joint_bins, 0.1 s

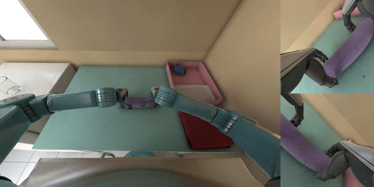R joints 47 27 -66 121 13 -98 70, 439 -82 849, 0 -1 -100, 100 -1 0, 65, tips 16 6 125, 21 87 126, 4 86 126. L joints 63 37 -83 125 23 -85 77, 434 95 849, 0 0 -100, -99 14 0, 65, tips 15 -6 125, 21 -88 126, 4 -86 125. Torso joints 289. Base. Head 0 55. Camera 147 0 1333, 57 0 -82, 0 -100 0

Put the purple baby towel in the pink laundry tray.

128 128 128 128 128 128 128 156 128 129 128 128 126 128 128 127 128 128 128 128 128 128 128 128 156 128 127 128 128 129 128 128 129 128 128 128 128 128 128 128
